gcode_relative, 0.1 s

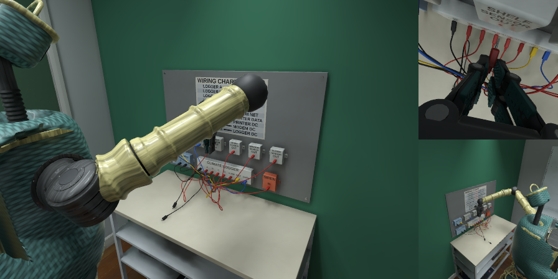R 815 -98 287, 11 0 -99, 1 -100 0, 11. Camera -180 -747 766, 79 52 -34, 54 -84 -2

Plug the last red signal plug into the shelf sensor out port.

G91 G1 X5.0 Y1.2 Z0.5 A0.0 B0.0 C0.0 S5.9
